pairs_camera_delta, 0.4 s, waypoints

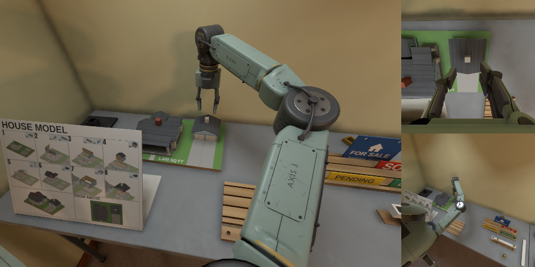R 27 -109 692, 0 74 67, 99 11 -12, 50. Base. Camera 1317, 0 -74 -67

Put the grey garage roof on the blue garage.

position x=+0 y=+3 z=-67 rotation rx=-0.5 ry=+0.0 rz=+0.0 grip=+31 | base forward=+0 left=+0 turn_left=+0.0
